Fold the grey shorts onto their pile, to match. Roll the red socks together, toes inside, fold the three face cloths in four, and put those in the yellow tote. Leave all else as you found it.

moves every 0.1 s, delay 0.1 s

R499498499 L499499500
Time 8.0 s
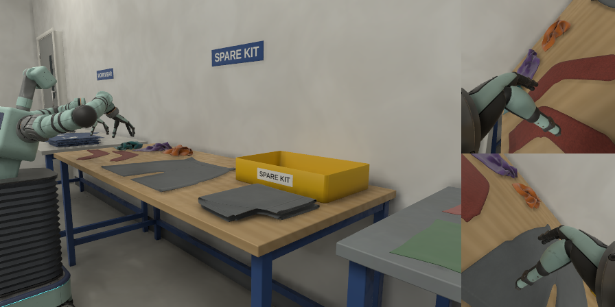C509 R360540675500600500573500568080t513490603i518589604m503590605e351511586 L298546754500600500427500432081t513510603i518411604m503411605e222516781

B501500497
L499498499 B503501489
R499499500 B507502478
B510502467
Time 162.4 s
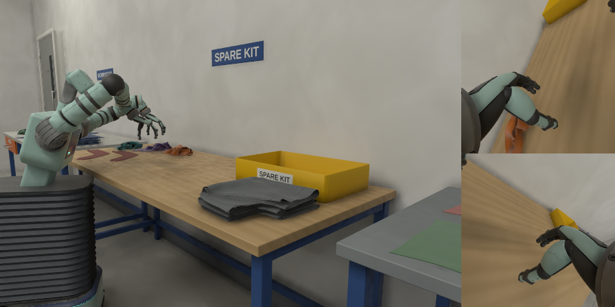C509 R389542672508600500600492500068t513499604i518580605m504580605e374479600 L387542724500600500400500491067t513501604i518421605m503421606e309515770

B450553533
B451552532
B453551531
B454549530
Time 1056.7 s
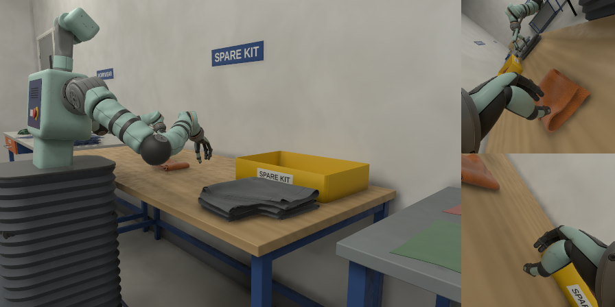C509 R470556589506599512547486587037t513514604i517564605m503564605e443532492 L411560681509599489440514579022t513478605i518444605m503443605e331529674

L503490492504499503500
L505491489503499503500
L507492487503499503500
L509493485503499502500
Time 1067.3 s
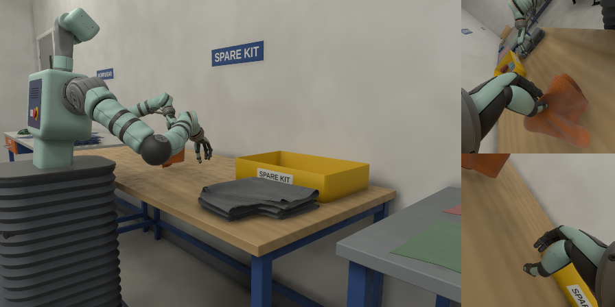C509 R470556589506599512547486587037t513514604i517564605m503564605e443532492 L425541664499600500436500577004t514469604i517452605m502452605e344518675

hold
hold
hold
hold
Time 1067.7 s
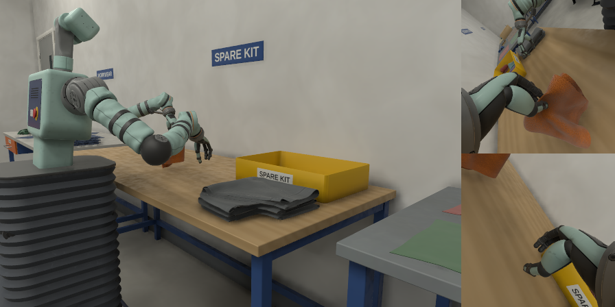C509 R470556589506599512547486587037t513514604i517564605m503564605e443532492 L425541664499600500436500577004t514469604i517452605m502452605e344518675

hold
hold
hold
R496493499502500499500
R492486498505499498500
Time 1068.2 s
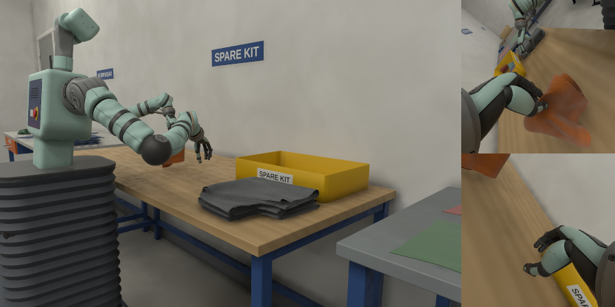C509 R470556589506599512547486587037t513514604i517564605m503564605e443532492 L425541664499600500436500577004t514469604i517452605m502452605e344518675

R489480498507498496500
R487476499509497495500
R485474500510497495500
R485474502510497495500
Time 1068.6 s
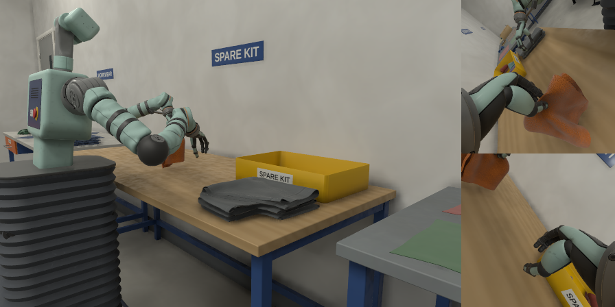C509 R466548589511597522544475586037t513514604i517564605m503564605e441531488 L425541664499600500436500577004t514469604i517452605m502452605e344518675

R485475504508496496500
R486476506507496498500
R485476508506496498500
R484476509506495498500
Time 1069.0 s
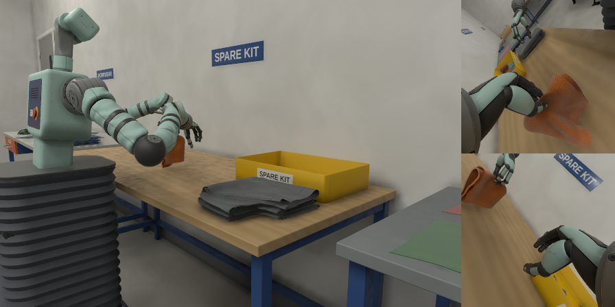C509 R460537591515592535537462585037t513514604i517564605m503564605e440531486 L425541664499600500436500577004t514469604i517452605m502452605e344518675

R484477510506495497500e503503509
R484478510506495497500e503505512
R486482509505496498500e504503511
R490488508504498499500
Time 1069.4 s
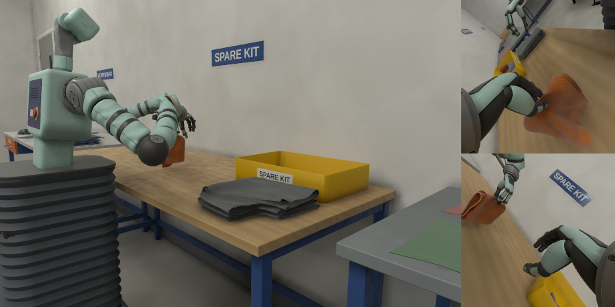C509 R454528595516588544530453583037t513514604i517564605m503564605e442532490 L425541664499600500436500577004t514469604i517452605m502452605e344518675

R495493504
R497497501
R498498500500499500500
hold
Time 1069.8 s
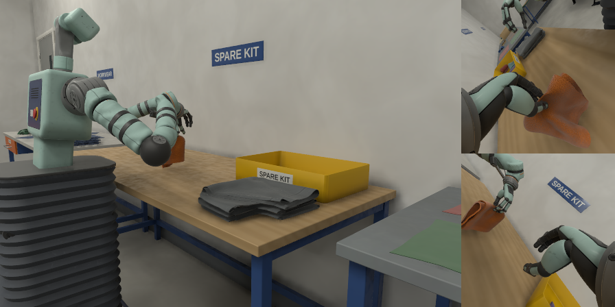C509 R451525597516587547528450582037t513514604i517564605m503564605e443532492 L425541664499600500436500577004t514469604i517452605m502452605e344518675

hold
R499499499500502500500 L496494502500498499500
R500499499499503500500 L492488506499496498500
R499498499498504501500 L488481510498494498500
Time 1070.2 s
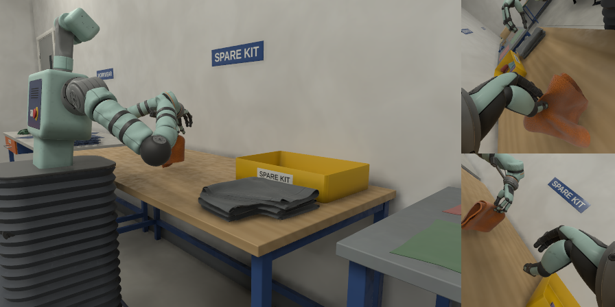C509 R451525597516587547528450582037t513514604i517564605m503564605e443532492 L425540665500600500435500576004t514469604i517452605m502452605e343518675

R499498499498506501500 L485477512498493498500
R499498499498506500500 L483477513498493498500
R500498499498506500500 L482478513497492498500
R500498499498506501500 L482479513497492498500
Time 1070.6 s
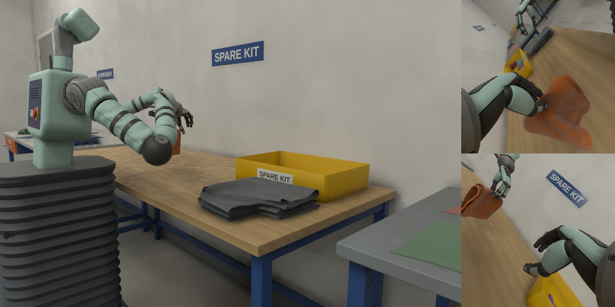C509 R452525597518588543535453581037t513514604i517564605m503564605e444532494 L419531670503600497428504570004t513468604i517452605m502452605e336515679

R499498499498506501500 L482481513498493498500t504470484
R499499499498506501500 L482484513498492498500
R499499499499506501500 L481486514498492498500
R499498499499506500500 L480487514499492498500
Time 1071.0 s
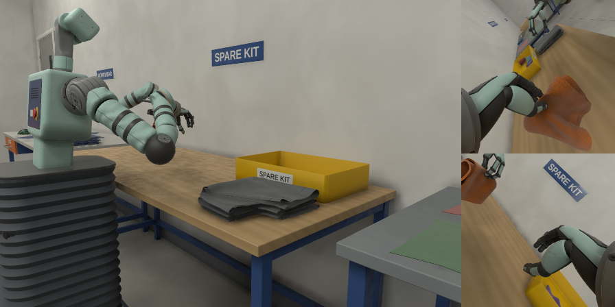C509 R452525597521590539543456579037t513514604i517564605m503564605e445532497 L412524675507600495421509560004t513468604i517452605m502451605e327513683

R499498499499505500500 L479489513499491498500
R499498500499504501500 L478490514499491499500
R499498500499503501500 L478490514499491499500e479499502
R498499499499504500500 L477490514499491499500
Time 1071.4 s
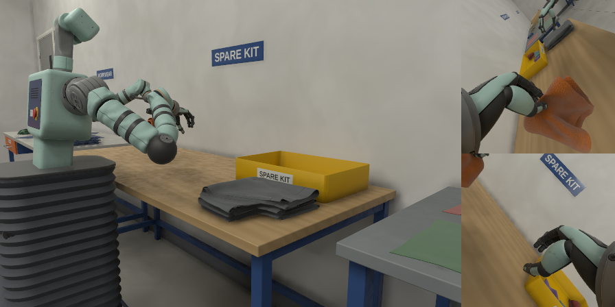C509 R452525597523590536549457576037t513514604i517564605m503564605e446532501 L403519682511599494414512549004t512468603i517452605m502451605e316511685

R498500499499504500500 L476491513500491499500
R499499499499504501500 L475492513500491499500
R499499499499504501500 L474492513499491499500
R499499499499504500500 L474492513499491499500
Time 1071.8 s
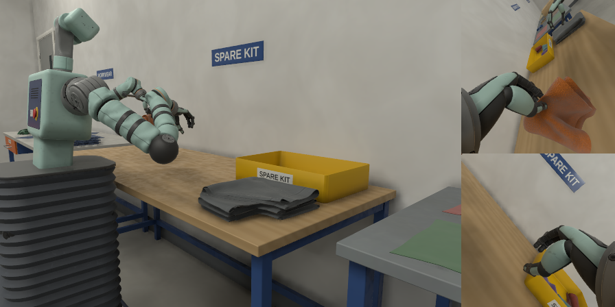C509 R452525597524591534553459574037t513514604i517564605m503564605e447533503 L394516687513599495409514538004t512468603i517453605m502451605e304510685

R499499499499504500500 L474493513500491499500
R499499499500504501500 L474493513500491499500e475499495
R499499499500504501500 L473493512499491499500
R499500499499504500500 L473494512499491499500
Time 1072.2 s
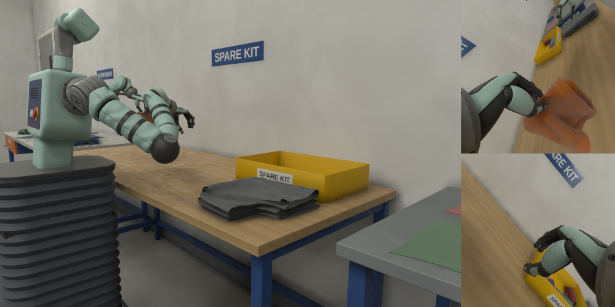C509 R452525596525592531559460570037t513514604i517564605m503564605e447533506 L381513694517599497404517523004t511468603i517453605m502451605e292509684

R499500499499504500500 L473495511500491498500
R499499499499504501500 L473496510500491499500
R499499498499503501500 L473496510499491499500
R500499499499503501500 L474496510500491499500
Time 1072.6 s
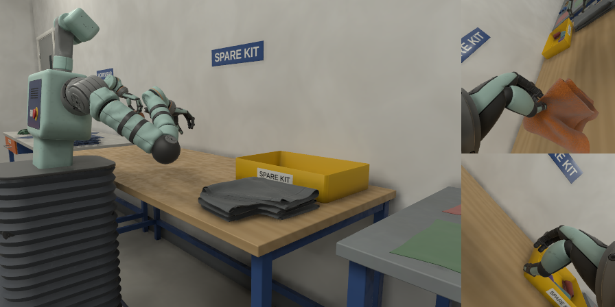C509 R451525596526592528563462567037t513514604i517564605m503564605e447534509 L370511700520598498402520510004t511468603i517453605m502451605e280508680

R499500499499504501500 L475497509500491499500e483505490
R499500499499504500500 L475497508500491499500m502513494
R499499499500504500500 L474497508500491499500
R499499499500503501500 L473498507501491499500
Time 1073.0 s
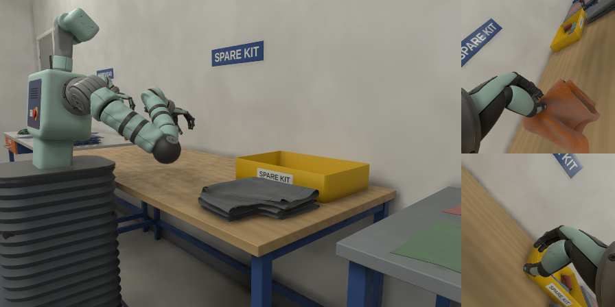C509 R451526596527593525567463564037t513514604i517564605m503564605e448534512 L358511704522598501403522496004t510468603i517453605m502450606e271510675

R499499499499503501500 L473498506501491499500
R500499499499504501500 L473497506500491499500
R500499499500504501500 L473498505500491500500
R499499499500503500500 L473498504501491500500
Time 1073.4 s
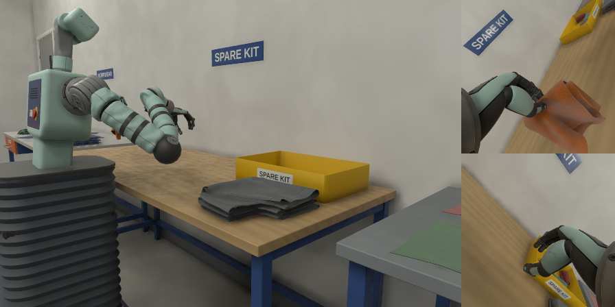C509 R451526596526594523571465561037t513514604i517564605m503564605e447535515 L346510708524597504405525483004t510468603i517453605m503450606e264512669

R499499499499503500500 L473498504501491499500t507470484
R499499499499503501500 L472497504500491499500
R499500499499503501500 L472498503500491499500
R499500499500504501500 L472498502501491499500e491510486
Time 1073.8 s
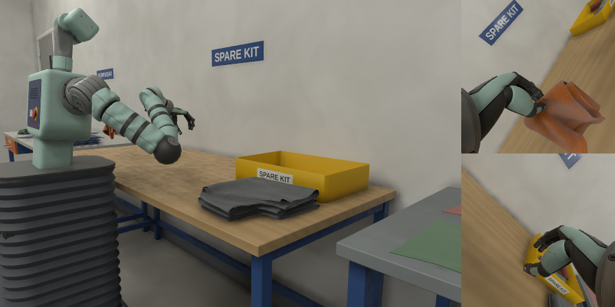C509 R451526597526594521574466558037t513514604i517564605m503564605e447536518 L334510711525596509408526470004t509468603i517454605m503450606e258516662

R499499499500504501500 L472498502501491499500e492510486
R499499499499503501500 L471498502500491499500e491509485
R499499500499503500500 L471498502500490499500i499520490
R499500500499503500500 L471498501501490499500
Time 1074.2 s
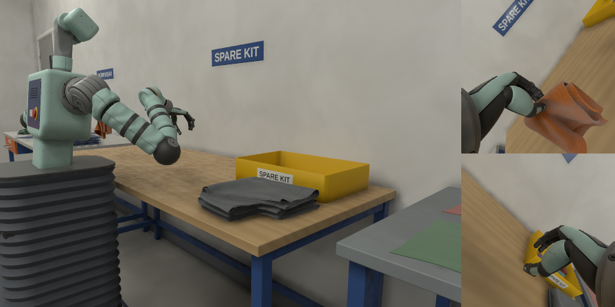C509 R450527597526595519578468554037t513514604i517564605m503564605e446537522 L322510712526596513414529458004t509468603i517454605m503450606e253520656

R499499499500504501500 L472498500501491499500
R499499499500503501500 L477498500500493500500
L484498499500495500500
R500499499500501500500 L492498499
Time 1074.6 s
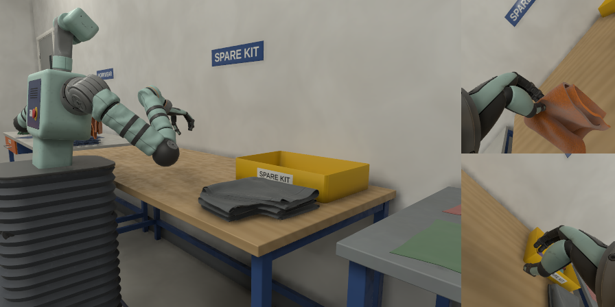C509 R450527597526595517581469550037t513514604i517564605m503564605e444539525 L310510713526595517421531447004t508468603i517454605m503449606e250522649

hold
hold
hold
hold
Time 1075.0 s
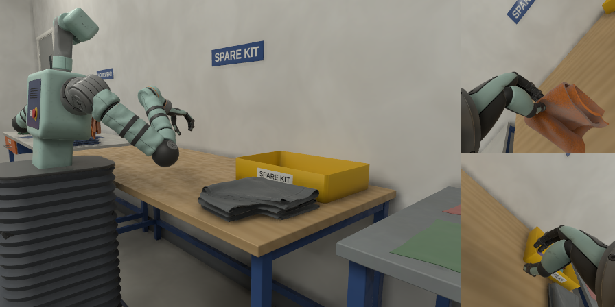C509 R450527597526595517581469550037t513514604i517564605m503564605e444540526 L308510714525595517422531446004t508468603i517454605m503449606e249523648

hold
R500499497 L500498497
R501499497 L501498496
L501498497
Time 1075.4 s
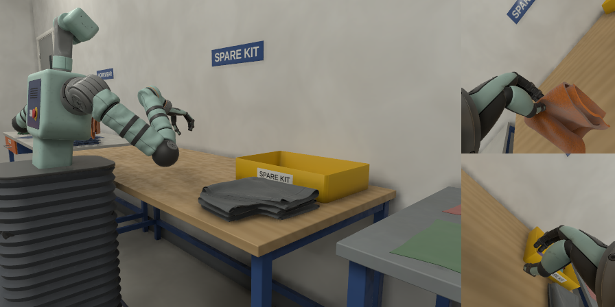C509 R450527597526595516581469550037t513514604i517564605m503564605e444540525 L308510713525595517422531446004t508468603i517454605m503449606e249523648

hold
hold
hold
hold
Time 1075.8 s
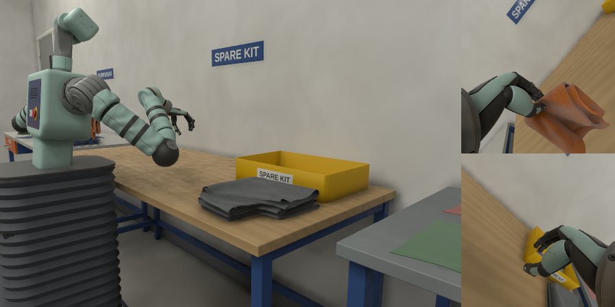C509 R450527597526595516581469550037t513514604i517564605m503564605e444540525 L308510713525595517422531446004t508468603i517454605m503449606e249523648

hold
hold
hold
hold
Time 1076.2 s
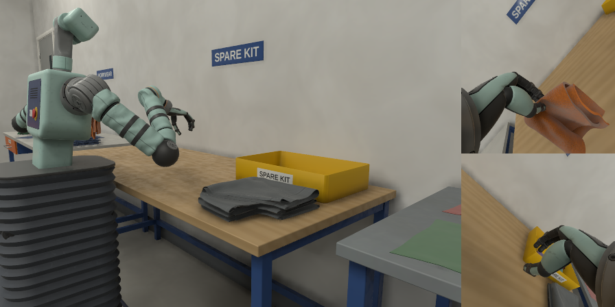C509 R450527597526595516581469550037t513514604i517564605m503564605e444540525 L308510713525595517422531446004t508468603i517454605m503449606e249523648

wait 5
B500498495
B500493485
B499487474
B499482463
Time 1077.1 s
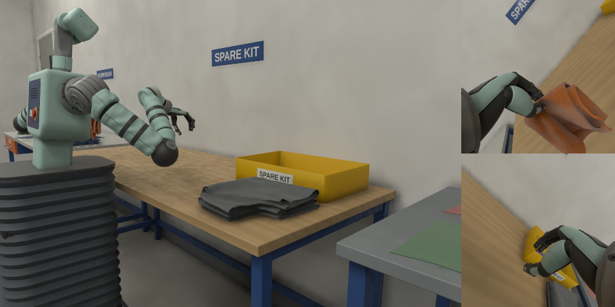C509 R451527594527595516582469548037t513514604i517564605m503564605e444540522 L311510713526595517421531447004t508468603i517454605m503449606e252523649

B498477452
B498473443
Li499520489 B498469436
B497466431
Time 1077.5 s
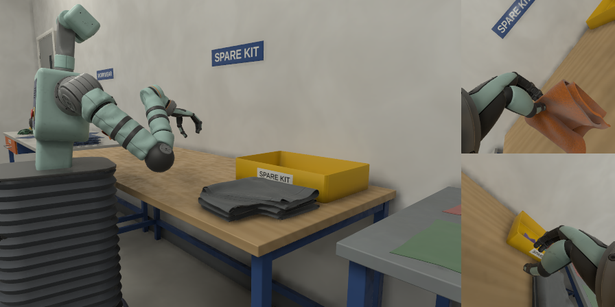C509 R460527573528595513587469538037t513514604i517564605m503564605e443540499 L335510708527595514415531457004t509468603i517454605m503449606e271522652

B496464426
B496463423
Lt507469484 B496463422
B497464424
